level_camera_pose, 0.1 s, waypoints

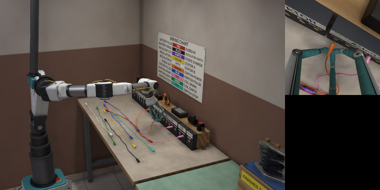R 115 940 2067, 33 93 13, 36 0 -93, 5, tips 0 -18 198, 5 1 200, -2 2 198. Base. Camera 997, 0 34 94, 100 0 0
R529735767533593513536500407005t500500500i500500500m500500500 B500500500

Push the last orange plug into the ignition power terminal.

R531735768533593513535500407023t500519494i472485485m525485486
